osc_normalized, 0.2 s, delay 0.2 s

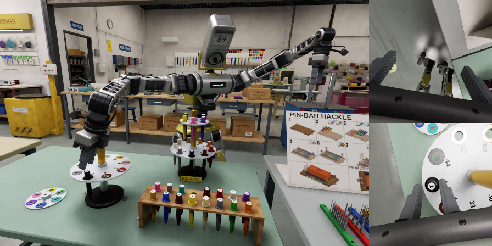R 313 -722 184, -22 -26 -94, -75 66 0, 29. L 489 290 440, 1 0 -100, 23 -97 0, 110. Base. Camera 966 -772 477, -81 52 -26, 54 84 2

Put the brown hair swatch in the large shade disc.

[0.155, 0.150, 0.003, 0.045, -0.039, -0.063, 0.48, 0.000, 0.000, 0.000, 0.000, 0.000, 0.000, -1.00, 0.000, 0.000, 0.000]
